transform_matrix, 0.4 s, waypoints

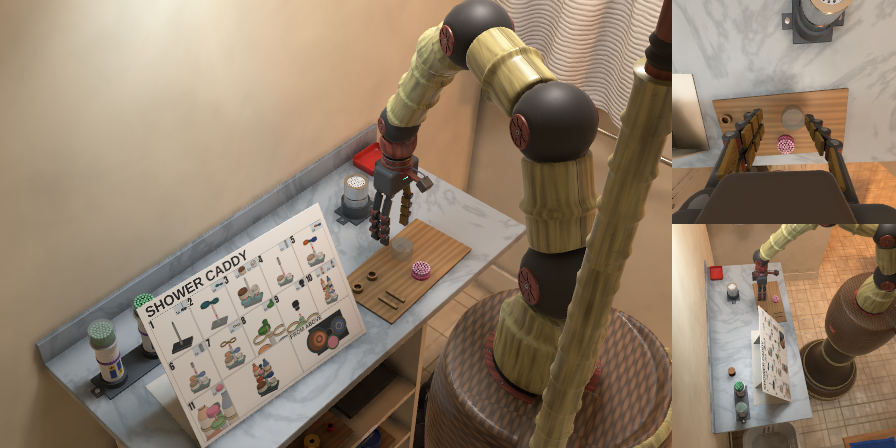R 465 -375 97, -1 1 -100, -26 -96 -1, 68. Base. Camera -72 898 1370, 35 -65 -68, -88 -48 1
matrix: 0.965 -0.264 -0.008 0.465 -0.264 -0.965 0.014 -0.375 -0.011 -0.011 -1.000 0.097; gripper: 0.068
base: 0.000 0.000 0.000

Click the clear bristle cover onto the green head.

matrix: 0.965 -0.263 -0.001 0.442 -0.263 -0.965 0.007 -0.391 -0.003 -0.007 -1.000 0.089
